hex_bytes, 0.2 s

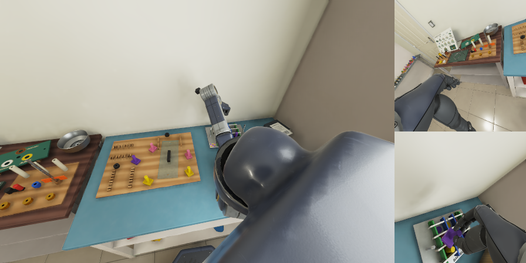R 127 526 662, 0 100 0, 74 0 68, 8, tips 15 34 124, 24 56 125, 6 57 125, -10 43 56, -22 42 51. L -496 318 -193, 0 100 0, 79 0 -62, 96, tips 15 12 123, 21 -106 124, 4 -106 125, -13 -107 122, -28 -104 102. Base. Head -52 44. Camera 692, 0 70 72, 100 0 0

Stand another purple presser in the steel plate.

7289348558088019B6FFF800800800800800800800800800800800800800800800800800800800800800000800800800800800800800800800800800800800800800800800800800800
